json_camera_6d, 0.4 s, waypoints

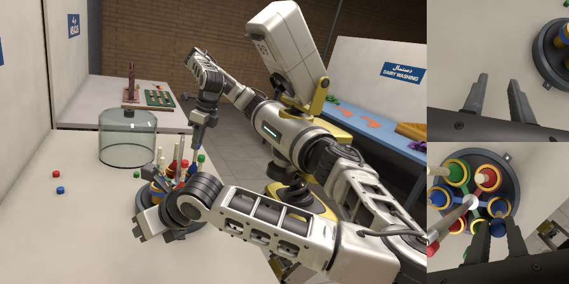R -55 7 859, -24 88 41, 36 -31 88, 22. L -141 180 554, -58 45 68, 68 -18 71, 30. Base. Camera 571, 16 -91 -39
{"right": {"position": [-0.055, 0.007, 0.859], "rotation": [-0.901, -0.359, 0.243, 0.361, -0.308, 0.880], "gripper": 0.022}, "left": {"position": [-0.141, 0.180, 0.554], "rotation": [-0.443, -0.873, 0.204, 0.682, -0.180, 0.709], "gripper": 0.030}, "base": [0.000, 0.000, 0.000]}

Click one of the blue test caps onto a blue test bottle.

{"right": {"position": [-0.056, 0.018, 0.863], "rotation": [-0.901, -0.359, 0.245, 0.362, -0.308, 0.880], "gripper": 0.037}, "left": {"position": [-0.141, 0.180, 0.554], "rotation": [-0.442, -0.874, 0.204, 0.683, -0.181, 0.708], "gripper": 0.030}, "base": [0.000, 0.000, 0.000]}
